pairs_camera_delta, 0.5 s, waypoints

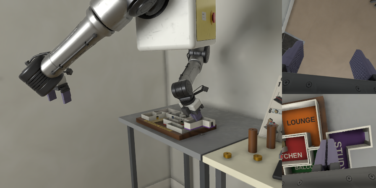R 265 107 1251, 49 75 45, 56 13 -82, 1. L -358 20 1173, 14 93 34, 80 10 -59, 94. Base. Camera 462, -6 -98 -20

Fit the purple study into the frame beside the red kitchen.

R: position x=-71 y=-27 z=+56 rotation rx=-1.9 ry=-34.8 rz=-7.1 grip=-1 | L: position x=+0 y=+1 z=+0 | base forward=+0 left=+0 turn_left=+0.0
